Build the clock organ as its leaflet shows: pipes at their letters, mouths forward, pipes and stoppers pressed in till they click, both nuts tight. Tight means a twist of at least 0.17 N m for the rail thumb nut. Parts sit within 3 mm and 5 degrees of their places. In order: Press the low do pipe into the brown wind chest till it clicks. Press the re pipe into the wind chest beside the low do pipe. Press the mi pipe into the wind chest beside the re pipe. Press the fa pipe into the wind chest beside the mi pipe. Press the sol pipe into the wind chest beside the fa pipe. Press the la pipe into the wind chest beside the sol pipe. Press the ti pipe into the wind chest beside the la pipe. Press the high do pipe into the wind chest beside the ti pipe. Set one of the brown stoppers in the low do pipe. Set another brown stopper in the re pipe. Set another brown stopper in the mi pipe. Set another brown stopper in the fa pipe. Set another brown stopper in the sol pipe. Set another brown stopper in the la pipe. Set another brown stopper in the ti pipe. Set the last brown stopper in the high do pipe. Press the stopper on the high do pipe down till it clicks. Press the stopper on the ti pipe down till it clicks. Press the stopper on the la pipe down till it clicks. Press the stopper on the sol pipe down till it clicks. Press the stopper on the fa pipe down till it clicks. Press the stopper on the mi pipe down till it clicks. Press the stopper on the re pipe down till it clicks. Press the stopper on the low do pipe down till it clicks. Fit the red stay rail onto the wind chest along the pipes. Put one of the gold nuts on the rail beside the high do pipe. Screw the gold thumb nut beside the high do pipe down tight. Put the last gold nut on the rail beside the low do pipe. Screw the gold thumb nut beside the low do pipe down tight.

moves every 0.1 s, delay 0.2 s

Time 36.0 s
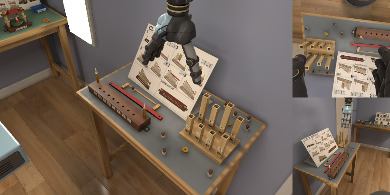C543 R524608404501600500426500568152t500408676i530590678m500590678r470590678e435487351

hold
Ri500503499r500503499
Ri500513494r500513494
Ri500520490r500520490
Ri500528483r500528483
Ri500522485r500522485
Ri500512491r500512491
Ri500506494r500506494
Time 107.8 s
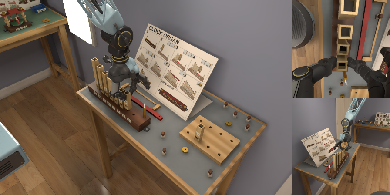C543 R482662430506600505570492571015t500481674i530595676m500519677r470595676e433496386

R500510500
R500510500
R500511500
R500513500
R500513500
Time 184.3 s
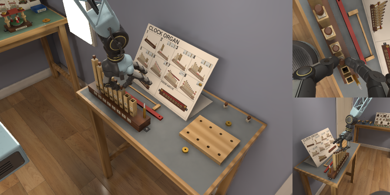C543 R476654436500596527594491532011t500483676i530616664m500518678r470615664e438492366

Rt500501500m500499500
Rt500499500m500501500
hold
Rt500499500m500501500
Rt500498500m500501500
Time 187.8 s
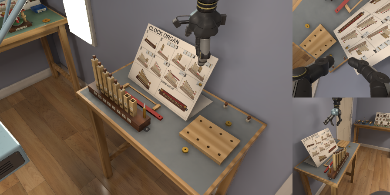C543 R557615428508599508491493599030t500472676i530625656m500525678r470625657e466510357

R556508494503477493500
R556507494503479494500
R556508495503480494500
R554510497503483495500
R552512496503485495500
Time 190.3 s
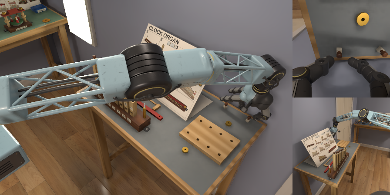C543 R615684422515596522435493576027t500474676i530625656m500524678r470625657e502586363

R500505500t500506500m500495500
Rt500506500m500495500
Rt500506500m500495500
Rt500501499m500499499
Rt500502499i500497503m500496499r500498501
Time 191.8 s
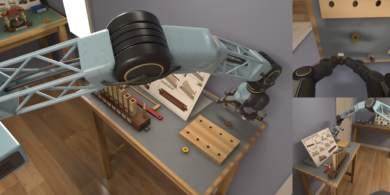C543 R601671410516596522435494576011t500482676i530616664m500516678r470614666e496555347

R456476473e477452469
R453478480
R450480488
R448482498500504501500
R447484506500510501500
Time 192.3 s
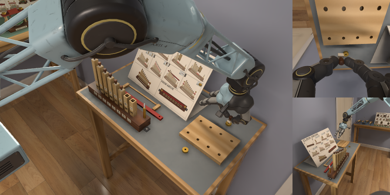C543 R577660398517596522435494576011t500482676i530616664m500516678r470614666e483529334

R447486512500516502500
R447488516500520502500
R449489518499522501500
R452490517499522500500
R456491517499522500500e466475534
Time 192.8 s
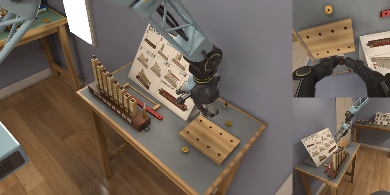C543 R550653403522596517460493591011t500482676i530616664m500516678r470614666e465508346

R458492515500521501500e470480525
R460493515500521501500e472484523
R460494516499521501500e473486524
R459496517499522501500e475488523
R460497516499522500500e477489520
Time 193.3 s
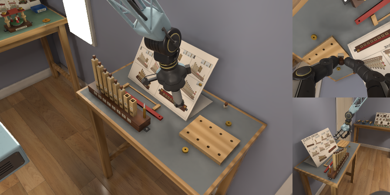C543 R528649411526596508497493600011t500482676i530616664m500516678r470615666e448497361

R459498517499522500500e479491517
R459498517500522501500e481493516
R458499519500522501500e480494519
R456500519499521500500e477495523
R454501520499521500500e476496525
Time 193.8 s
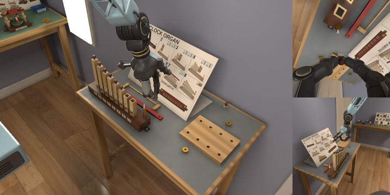C543 R507648420527596497536493593011t500482676i530616664m500516678r470615666e437492371

R453503521500520500500
R457505518500517501500
R467509514500513501500
R479510509500508500500
R490507504500504500500
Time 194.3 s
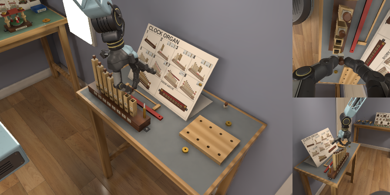C543 R485650429524596489564493577011t500482676i530616664m500516678r470615666e426491383

hold
R500500500
hold
R500501501
R500503500502499497500
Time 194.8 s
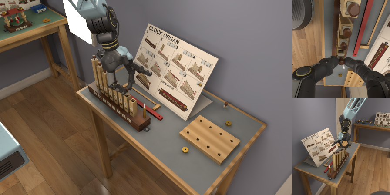C543 R482652430524596488566493575011t500482676i530616664m500516678r470615666e426492386

R499505500504498496500
R498504500503499497500
R500503500
R501505500
R500506499
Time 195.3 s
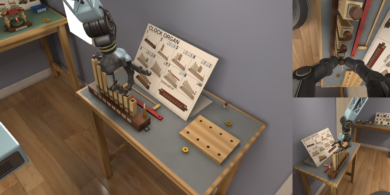C543 R482654431528596492565488575011t500482676i530616664m500516678r470615666e424492387

R500506499
R500506500
hold
hold
hold
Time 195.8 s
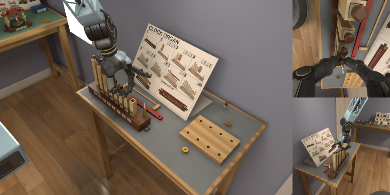C543 R482657431528596492565488575011t500482676i530616664m500516678r470615666e425493389

Rt500502499m500498499r500503497
Rt500501500m500499500r500501499
Rt500499500m500501500r500501500
hold
Rt500498500m500501500
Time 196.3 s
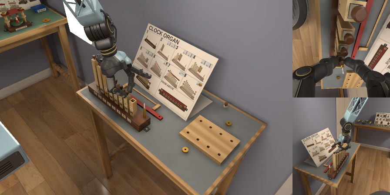C543 R482657431528596492565488575012t500482676i530616664m500517678r470612667e425493389

Rm500501500r500501500
Rt500496500m500504500r500498502
Rt500493500i500503497m500507500r500504497
Rt500492500i500506495m500507500r500507494
Ri500507495
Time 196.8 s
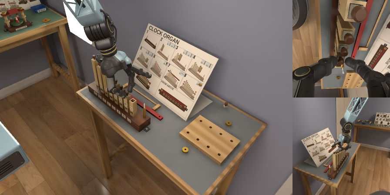C543 R482657431528596492565488575019t500478676i530616664m500521678r470614666e425493389

Ri500505496r500505495
Ri500503498r500505496
hold
Ri500501499
R500496499r500505496
R501485499
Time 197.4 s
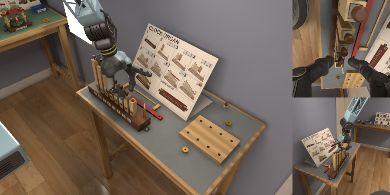C543 R482657431528596492565488575030t500472676i530625657m500525679r470621661e425493389

R505477495501497500500
R516482484501489501500
R527493474501483502500e508494475
R529500473502480502500e510497479
R525500477502480502500e511498480
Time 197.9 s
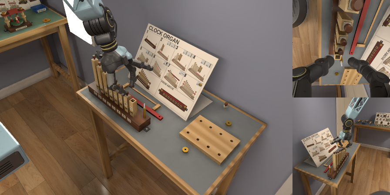C543 R486650427528596495557488581030t500472676i530624657m500525679r470624657e425489379

R521500480502480501500e514499478
R520500481501481501500e517500475
R519501482501481502500e519501474
R518500484501482502500e520503473
R518501485501482502500e520504472
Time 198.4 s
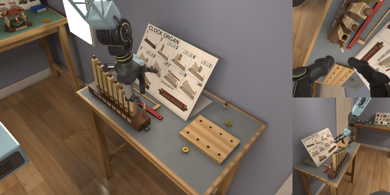C543 R498650416525597507526487596030t500472676i530624657m500525679r470624657e432489368

R518501486501482502500e521506471
R520501486501481502500e523508470
R521501486501480502500e524509470
R523502486501480502500e524511471
R527503487501478502500e526514473
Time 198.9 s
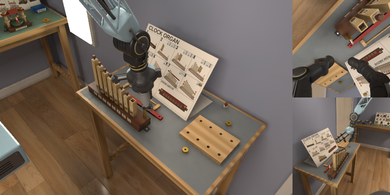C543 R508651408518597515493486599030t500472676i530624657m500525679r470624657e443492353

R531503488500476502500e530518472
R537504488500474503500e535524469
R545507489500473503500e540531472
R553509491500477502500e541536480
R556510495500487501500
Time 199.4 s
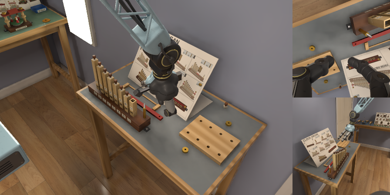C543 R523652402506598520453485587030t500472676i530624657m500525679r470624657e460503338

R556510497
R556510497
R556510498
R556510498
R556509498
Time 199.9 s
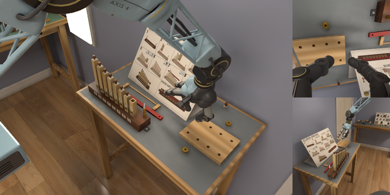C543 R552657399500598520440484578030t500472676i530624657m500525679r470624657e477521335

R556510498
R556511500
R555512503
R551512512
R543515526
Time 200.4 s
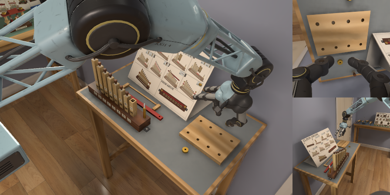C543 R582662398500598520440484578030t500472676i530624657m500525679r470624657e492544339

R531517540
R516517550
R504515555
R497515557
R495516556
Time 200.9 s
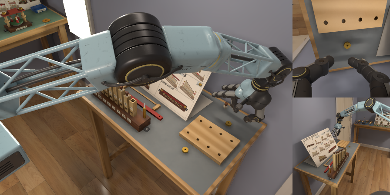C543 R598670415500598521440483578030t500472676i530624657m500525679r470624657e499567357

R495517552
R495517545
R496517534500500499500
R498515521
R499508509
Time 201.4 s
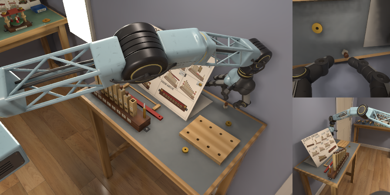C543 R596679441500598520440484579030t500472676i530624657m500525679r470624657e498581375

hold
hold
hold
R499506497t500503500m500496500
R498511493t500506500m500494500
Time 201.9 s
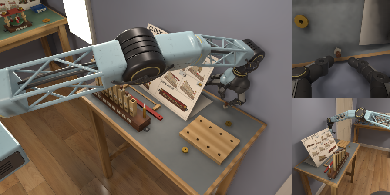C543 R596682444501598520440485579030t500472676i530624657m500525679r470624657e498583377

R498512494
R500509498t500506500m500494500
Rt500506500m500494500
Rt500506500m500494500
R500499500t500506500m500495500
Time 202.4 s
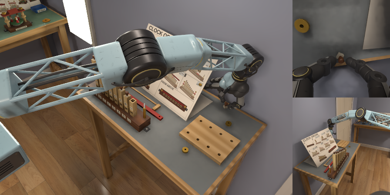C543 R596686443501598520440484579017t500478676i530624657m500519679r470624657e498584376

Rt500502499m500496498r500499500
Ri500496503r500497503
R500498500i500494505r500495505
R500490499i500494505r500494505
R500481497i500496504r500497502
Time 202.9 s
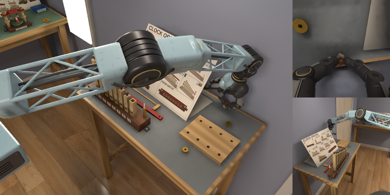C543 R596686443501598520440484579011t500481676i530622659m500515678r470623658e498584376

R501476484i500497503r500498501
R502476468i500497502r500498502
R503479453i500501499
R503481446i500501499
R503483444i500499500m500498499r500501499
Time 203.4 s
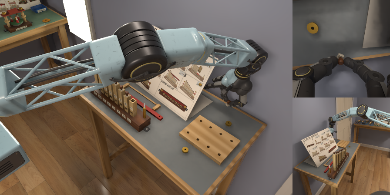C543 R596677434502598520440485579011t500481676i530616664m500515678r470618663e498571366

R501483444
R492481447
R482479452r500500499
R468478464500503501500r500498501
R457479477500506501500
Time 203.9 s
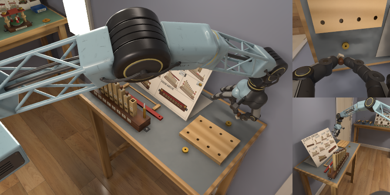C543 R595668406502598520440485579011t500481676i530615664m500515678r470618663e496553346

R449481490499509501500
R445481497499512501500
R443482501500514501500
R443482502500515501500
R443483502500515501500
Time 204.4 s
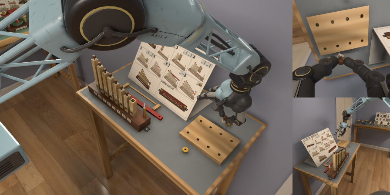C543 R571658397505598520453485587011t500481676i530615664m500515678r470616663e480524339

R444484505500516501500
R444487508499517501500
R443489511499517501500
R444492516499517501500
R445495519500517501500
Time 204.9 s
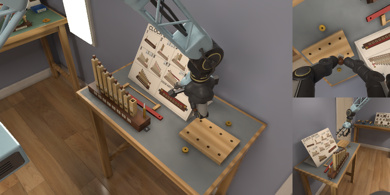C543 R541650400511598518480485597011t500481676i530615664m500515678r470616664e459502346

R446498523500517501500
R447500525499516501500e470484523
R448501527499515501500e475488518
R449502527500514501500e478490516
R450504526500513500500e481492516
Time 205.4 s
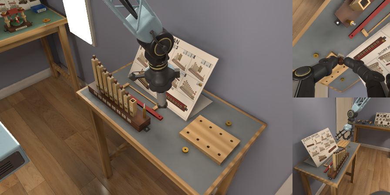C543 R513649411515598514510485598011t500481676i530615664m500515678r470616664e442492359

R453506525500512500500e484494515
R463509520500509500500e489498517
R474511514500506501500
R486509507500503501500
hold
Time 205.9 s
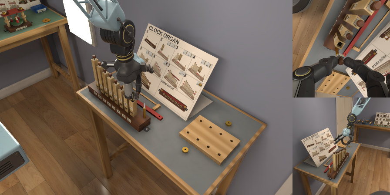C543 R490652423518598511530484594011t500481676i530615664m500515678r470616664e434490368

hold
hold
R501502500497502501500
R502504500495503502500
R502505500496503501500
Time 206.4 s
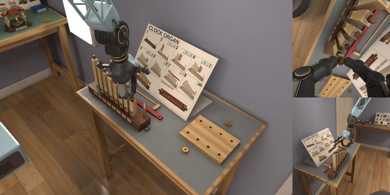C543 R488654424517598510532485594011t500481676i530615664m500515678r470616664e434490370

R501504500
R499505499500500500500
R500506500
R501507500
R500506500
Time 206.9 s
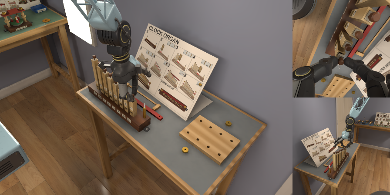C543 R488656424516599505535489593011t500481676i530615664m500515678r470616664e436492373

hold
hold
R500500500
hold
Rm500498500r500499501
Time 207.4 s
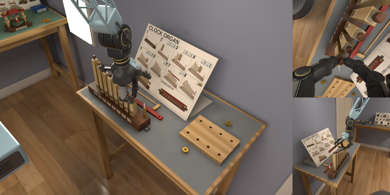C543 R489658424516599505535489593011t500481676i530615664m500515678r470616664e437493374

Rt500501500m500499500r500500501
Rt500499500m500501500r500500499
Rr500500499
Rt500498500m500501500
Rm500501500r500501499
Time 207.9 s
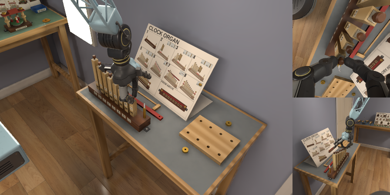C543 R489658424516599505535489593013t500480676i530615664m500516678r470616664e437493374

Rt500497500m500503500
Rt500495500i500504497m500506500r500504498
Ri500507495m500506500r500505497
Ri500507495r500506496
Ri500506496r500504497
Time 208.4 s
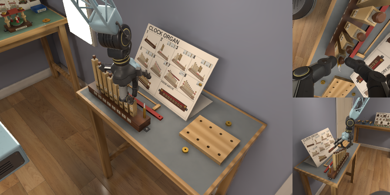C543 R489658424516599505535489593020t500477676i530617663m500520678r470619662e437493374

hold
Rr500501499
Ri500501499r500501499
R500498500r500502498
R500489500500501500500
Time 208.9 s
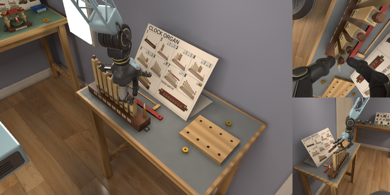C543 R489658424516599505535489593025t500475676i530623659m500523678r470623659e437493374

R500480500500503501500
R501477501501508503500
R502482501501513504500
R504486503501516505500r500503497
R505489504501517505500
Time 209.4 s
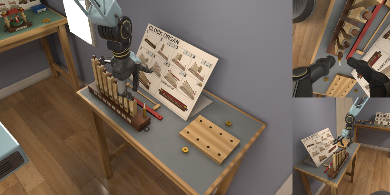C543 R489650424513599505545490589026t500475676i530623658m500523678r470623659e433490369

R507494506502516505500
R509501508502515505500
R508509507502513504500
R505514505501509502500
R502517502501505501500
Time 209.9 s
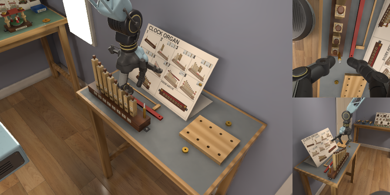C543 R492649427506600505568492573026t500475676i530623658m500523678r470622659e437491370

R501517501
R500517500
R500515500
R501514501
R502511502
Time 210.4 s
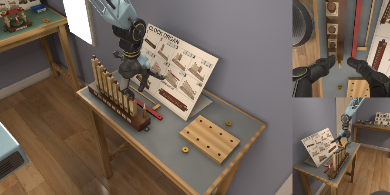C543 R492655427505600505572493569025t500476675i530623658m500523678r470622659e441495373

R502501502t500498502
R501491503t500498503
R496486506
R490485510
R485492515t500501500
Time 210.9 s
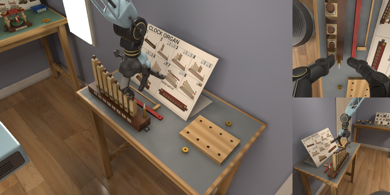C543 R492652429505600505572493569027t500473677i530623658m500523678r470622659e439494372

R484499518t500501499
R490507512
R496514505
R500517500
R500517500
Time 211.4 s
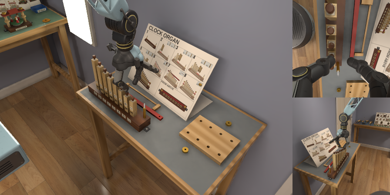C543 R486652435505600505572492569025t500475675i530623658m500523678r470622659e437493376

R501516500
R502514501t500496503
R503504502t500494504
R502493502
R497485505t500494504
